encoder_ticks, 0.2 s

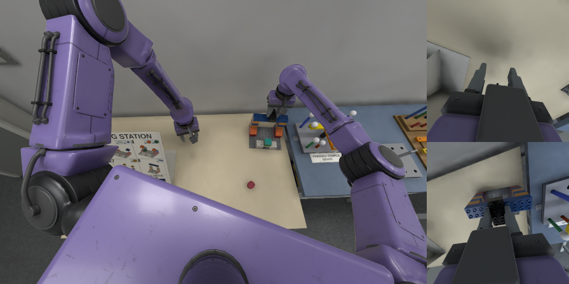R joints 70 13 104 57 -78 -105 59, 610 -81 149, 0 0 -100, 28 -96 0, 30. L joints 123 14 7 117 -59 -18 94, 399 245 82, 0 0 -100, 56 -83 0, 50. Torso joints 824. Base. Head 20 64. Camera 107 21 758, 41 15 -90, 34 -94 0
2845,2197,3229,2694,1158,856,2718,30,3452,2211,2130,3375,1372,1847,3113,50,824,0,0,2048,2277,2779

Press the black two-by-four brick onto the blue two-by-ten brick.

2845,2192,3227,2688,1157,858,2716,20,3452,2212,2131,3374,1373,1846,3113,50,824,0,0,2048,2276,2779
